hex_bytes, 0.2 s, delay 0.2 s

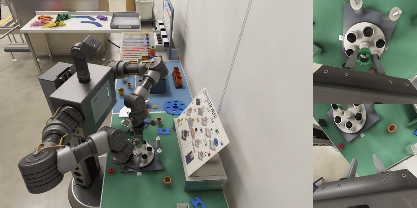R -93 851 557, 8 97 25, 95 0 -30, 46. L -70 932 779, 0 100 0, 8 0 -100, 41. Base. Camera 1869, 2 64 77, 100 -3 0

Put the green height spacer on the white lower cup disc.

800800800800800800948800802841800800800B77800800800
